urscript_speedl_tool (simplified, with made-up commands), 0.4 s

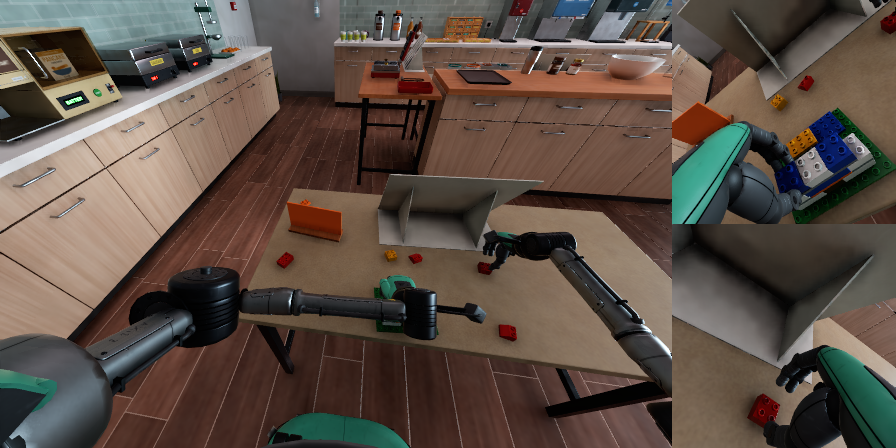R 469 575 429, 0 100 0, 27 0 96, 41, tips 15 19 124, 23 75 125, 7 75 125, -10 40 66, -22 40 59. L 151 548 265, 0 100 0, -8 0 -100, 25, tips 16 -27 124, 24 -68 125, 6 -67 125, -10 -42 56, -22 -42 51. Base. Head 7 40. Camera 1350, -1 70 72, 100 1 0

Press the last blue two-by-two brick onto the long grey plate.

right: speedl(in_tool([0.000, 0.000, 0.000, 0.00, 0.00, 0.00]), a=5)
right: rq_move(145)
right: set_thumb([0.000, 0.000, 0.000])
right: set_index([0.000, 0.000, 0.000])
right: set_middle([0.000, 0.000, 0.000])
right: set_ring([0.000, 0.000, 0.000])
right: set_little([0.000, 0.000, 0.000])
left: speedl(in_tool([0.001, -0.001, 0.019, 0.00, 0.00, 0.00]), a=5)
left: rq_move(228)
left: set_thumb([0.000, 0.000, 0.000])
left: set_index([0.000, 0.000, 0.000])
left: set_middle([0.000, 0.000, 0.000])
left: set_ring([0.000, 0.000, 0.000])
left: set_little([0.000, 0.000, 0.000])
set_base([0.000, 0.000, 0.000])
set_head([0.00, 0.00])
